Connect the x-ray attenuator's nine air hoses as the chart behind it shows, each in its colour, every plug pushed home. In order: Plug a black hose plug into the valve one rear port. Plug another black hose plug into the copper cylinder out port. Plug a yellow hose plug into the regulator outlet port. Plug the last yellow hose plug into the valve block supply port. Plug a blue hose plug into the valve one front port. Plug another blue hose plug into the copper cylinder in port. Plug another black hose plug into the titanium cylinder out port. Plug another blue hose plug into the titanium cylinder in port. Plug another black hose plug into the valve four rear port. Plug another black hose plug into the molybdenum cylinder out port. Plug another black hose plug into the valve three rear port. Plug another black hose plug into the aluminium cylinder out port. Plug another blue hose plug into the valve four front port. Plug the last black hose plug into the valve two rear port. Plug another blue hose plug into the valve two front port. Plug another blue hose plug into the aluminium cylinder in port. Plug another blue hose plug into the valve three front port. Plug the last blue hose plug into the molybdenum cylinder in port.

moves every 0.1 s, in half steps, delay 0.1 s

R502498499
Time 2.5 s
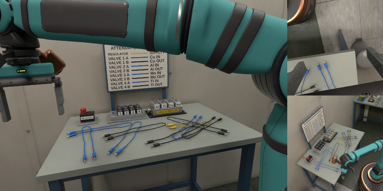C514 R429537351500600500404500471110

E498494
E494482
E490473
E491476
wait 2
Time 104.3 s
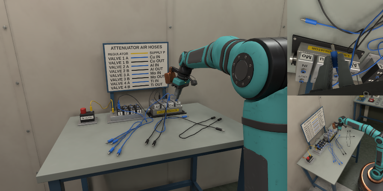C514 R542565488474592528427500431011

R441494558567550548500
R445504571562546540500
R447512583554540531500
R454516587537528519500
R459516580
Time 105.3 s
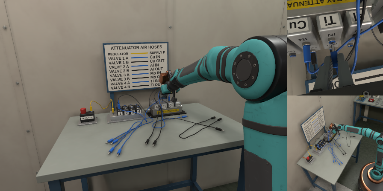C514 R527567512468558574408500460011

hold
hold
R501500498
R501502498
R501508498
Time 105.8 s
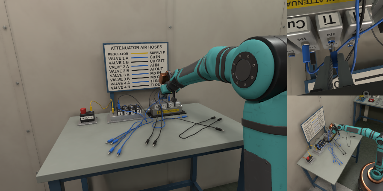C514 R526567512468558575408500460011

R498512499
R498520499
R499524497
R499530497
R501536498
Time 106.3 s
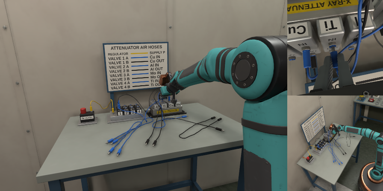C514 R526570512468558575408500461011

R501530498
R500526500
R498506499
R498496499
R498494499
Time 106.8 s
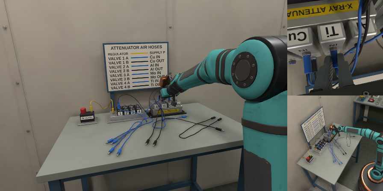C514 R526572512467557576408500461011

hold
hold
hold
R499494497502500501513
hold
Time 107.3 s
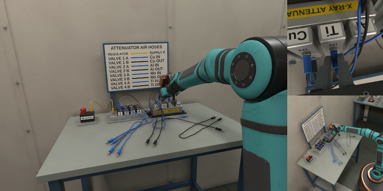C514 R526572512468559574408500460011

R499494497
R501496498500500500500
R502496496
R506490487
R513482471
R528468440
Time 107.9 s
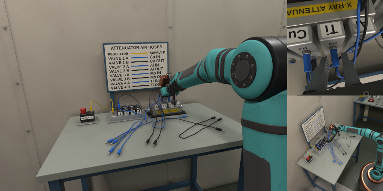C514 R526571512468558575408500460024

R545456411496498498500
R568452383484494491500
R585458369466490483500
R597472370445484471500
R602484375429480463500
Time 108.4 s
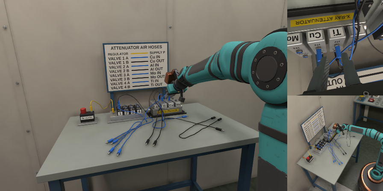C514 R535564496468563570409500458024

R607494381419478456500
R610500386415478451500
R613504387415478447500
R613508388418476443500
R612512391420476440500
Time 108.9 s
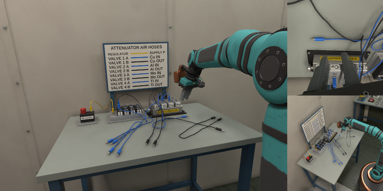C514 R555563473482595527416500445024

R612516393422476438500
R612520394426476439500
R613528396433478443500
R604534405449484455500
R587536417465488467500
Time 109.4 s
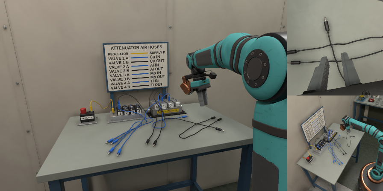C514 R576568453520596479427501432024

R564532440480494481500
R542526457
R524516476
hold
hold
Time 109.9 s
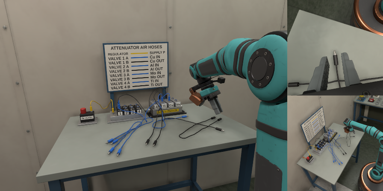C514 R589574441534588466430500429024

hold
hold
R499514504499502499500
R500534511496504496500
R500564514492510491500
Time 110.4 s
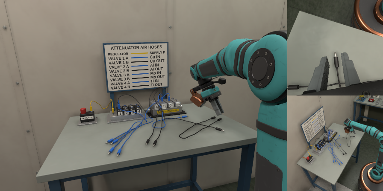C514 R590575441535587466430500429024

R501586513487514487500
R501594507487514487500
R500592503
R500568500
R500542497
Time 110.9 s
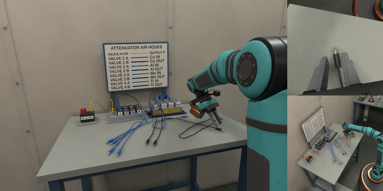C514 R590591444537582457425500434024

R500520497
hold
hold
R498498499500500500494
hold
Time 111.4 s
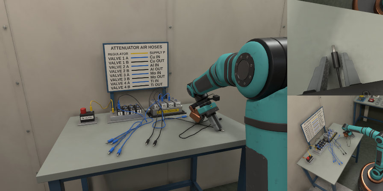C514 R590595444537582457424500434024

hold
hold
R498498499500500500482
hold
hold
hold
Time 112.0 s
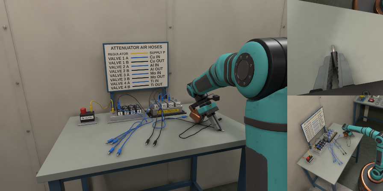C514 R590595444537582457424500434011

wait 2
R498482496
R497462497
R490422499503502500500
R476392506506502502500
R443378520512504508500
R406382536518504516500
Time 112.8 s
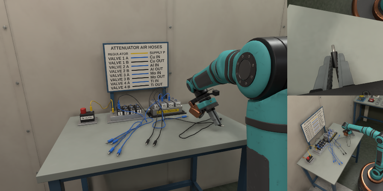C514 R589587444537582457424500435011

R372402549527506523500
R350422557537508531500
R338440561546512538500
R333450563553514543500
R331454565558514543500
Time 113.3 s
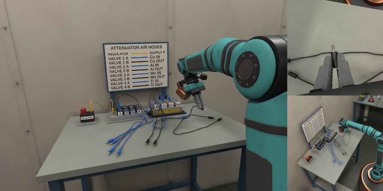C514 R566569453523593472422501438011

R329456566560514543500
R326458569561514542500
R329460570562514544500
R330460574563514542500
R333458578565514539500
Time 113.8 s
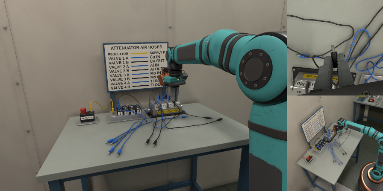C514 R534561466496600508416501446011

R338458588566514538500
R344460599566514537500
R357462612564512536500
R369466625562512533500
R388482640555510528500
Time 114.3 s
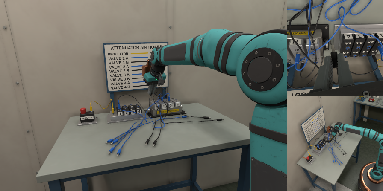C514 R504554484476584549411501454011

R403504646548510524500
R425540635536506517500
R445574611525504512500
R465592574516502507500
R481594544
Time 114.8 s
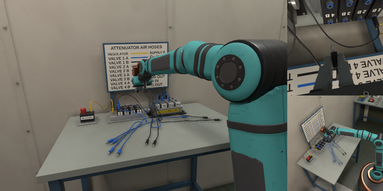C514 R486556510469563571408501460011

R491576520
R497554507
R499530502
hold
hold
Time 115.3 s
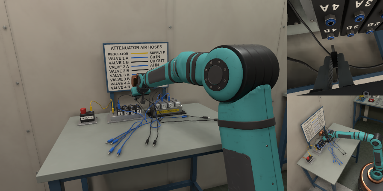C514 R483570515468559574408501460011

hold
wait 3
R503498499
hold
hold
hold
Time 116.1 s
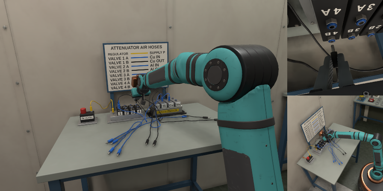C514 R483571515468559574408501460011

hold
R501502498502500501500
R501506498503500503500
R501512498
R501514498
R501520498
R501524498
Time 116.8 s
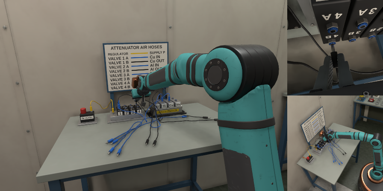C514 R483573515468558575408500460011

R503532499
R503538499
R503532499
hold
R500508500
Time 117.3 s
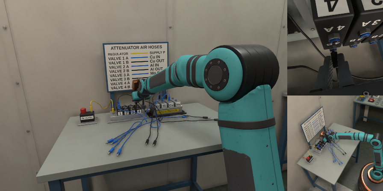C514 R483576515467556576408500460011

R500496500
R500494500
hold
R503492499
hold
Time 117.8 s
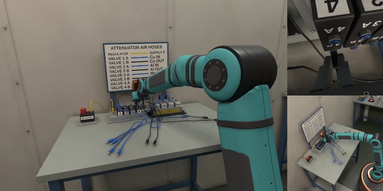C514 R483576515467558575408500460011

hold
R501496498
hold
hold
R501496498500500500500
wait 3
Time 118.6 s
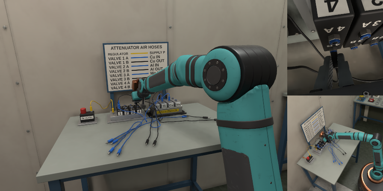C514 R483576515468558574408500460011

hold
R501498498500500500513
hold
R501498498
R503492493502500501500
R510480482
R523460462
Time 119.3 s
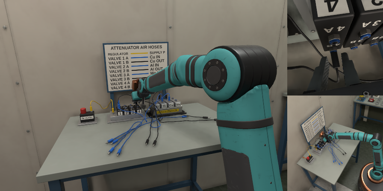C514 R483576515468558574408500460024

R540438439500500500500
R565426421493492497500
R590424413484478491500
R609434421474462484500
R616446431465444477500
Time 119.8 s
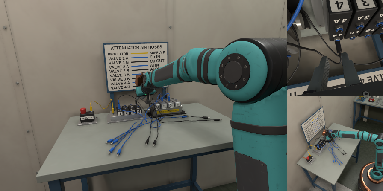C514 R492566505466560572410500457024

R615458441458432469500
R612466450455426462500
R610474455457422457500
R610478458462422453500
R612484464467422450500
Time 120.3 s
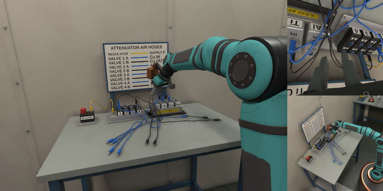C514 R513558494458582538434502425024

R612484465471424445500
R614488466477424442500
R615490468483424440500
R614492469489424438500
R614494471494424438500
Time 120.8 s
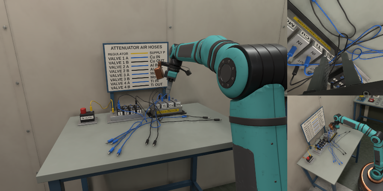C514 R534556487480598506480502402024

R616498473502424438500
R616500473508424438500
R624504473514426441500
R633508471518430445500
R631516473517442455500
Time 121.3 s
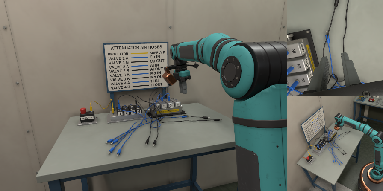C514 R557556482517598507531502405024

R619522475514458467500
R594524480509474480500
R568524485
R542518491
R521510495502498497500
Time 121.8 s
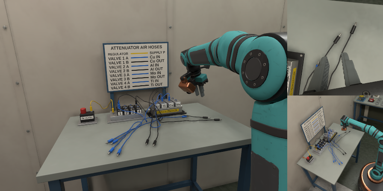C514 R578560478532592522556500417024

hold
hold
hold
R502500501501502498500
R510510510501508498500
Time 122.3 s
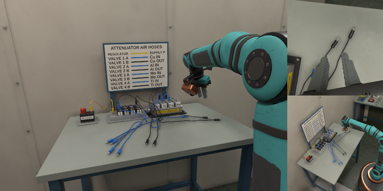C514 R580562477534591523557500418024

R522524520502520497500
R531544528506542492500
R535560531507566485500
R531572527506584481500
R524580520505592478500
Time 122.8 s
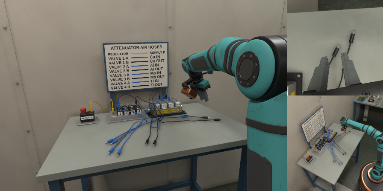C514 R585569482542589516536500407024

R517588512503594478500
R511594506500588478500
R506598502499566484500
R502596500499542490500
R502574498
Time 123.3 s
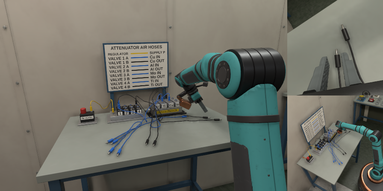C514 R588587484555583489481500402024

R500548498500508498494
R500524498
hold
hold
R500498498502500500482
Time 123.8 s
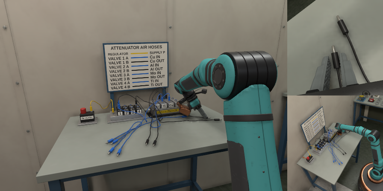C514 R588595484556582486475500403018

hold
hold
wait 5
R497498497
hold
hold
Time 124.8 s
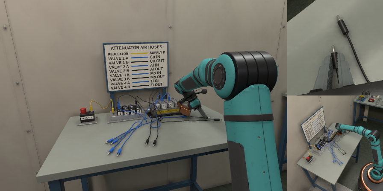C514 R588595484556582486475501403011

R497484497
R498466499500500502500
R496432499501502504500
R492400500503506512500
R477376506509516527500
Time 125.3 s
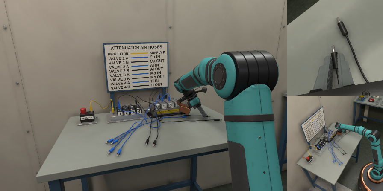C514 R588592484555582486475500403011

R458364513514526544500
R442370523523536558500
R431384528528542567500
R422398536535544570500
R418408541541546572500
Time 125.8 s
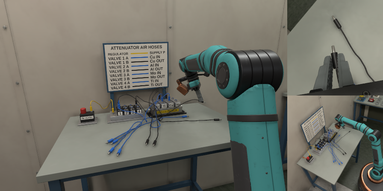C514 R580568487529595488459501409011

R414416552546546571500
R415422560550548568500
R417430574554548565500
R422440585558548561500
R427452595564548556500
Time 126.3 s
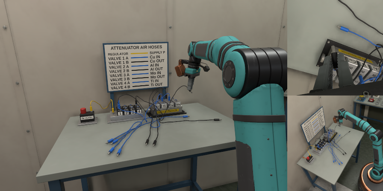C514 R565553498485598515433501426011

R433466605567548552500
R438490615570546547500
R442516619569544542500
R454552606556536532500
R465578584541526521500
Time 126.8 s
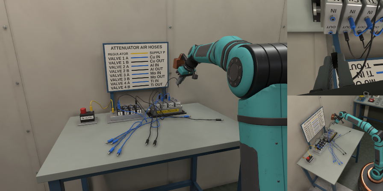C514 R552548518466573559414501450011

R480590552523516512500
R488586530
R492570512
R496548505
R498526499
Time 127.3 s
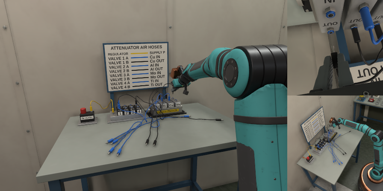C514 R547563530468558575408501460011

R499512497
hold
hold
hold
hold
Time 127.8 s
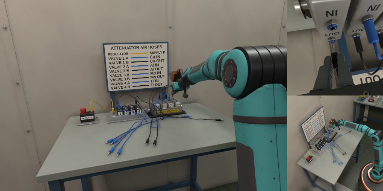C514 R547567530468558575408501460011

R499502497
R499506497
R499512497
R498516499
R499520497
R499524497
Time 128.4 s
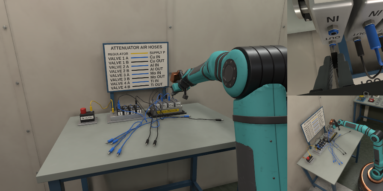C514 R547569530468558575408501460011

R499532497
R499538497
R499532497
R498528499496500498500
R498506499
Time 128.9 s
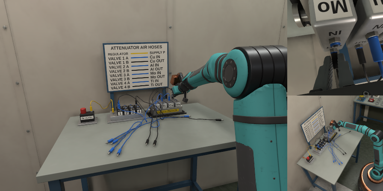C514 R547572530468556576408501461011

R498494499
R498492499
hold
hold
hold
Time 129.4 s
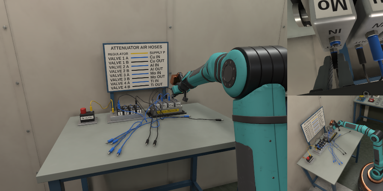C514 R547572530468558575408501460011

R499496497500500500500
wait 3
R499496497500500500513
hold
R500496496
R502488490502500501500
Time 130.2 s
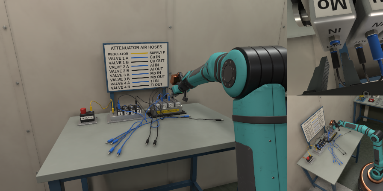C514 R547572530468559575408501460024

R507478479
R516458457
R529440432499498497500
R546432409488488493500
R561432394471474485500
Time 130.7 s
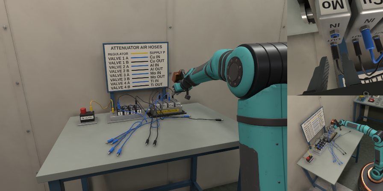C514 R550566524468558575408501460024

R569448395457460474500
R571466401447450467500
R572484412443446459500
R573494419443444453500
R573500422445442447500
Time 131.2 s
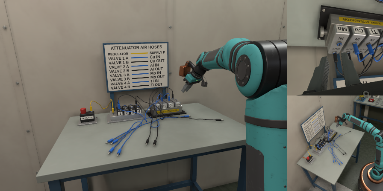C514 R562559505464582546423502436024

R571506424449440443500
R573510425453440439500
R572514427457442437500
R572516427462442434500
R571520430468442431500
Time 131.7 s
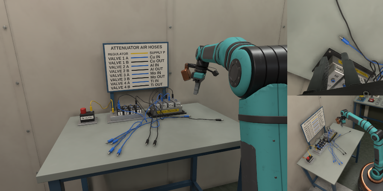C514 R576561491489599508454502411024

R575524429475442428500
R578530428480444430500
R574536431487454441500
R568540437493464455500
R553536450496478470500
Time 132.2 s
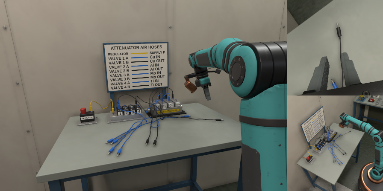C514 R590567478531595497488501401024

R539530462
R523520477
hold
R504502494
hold
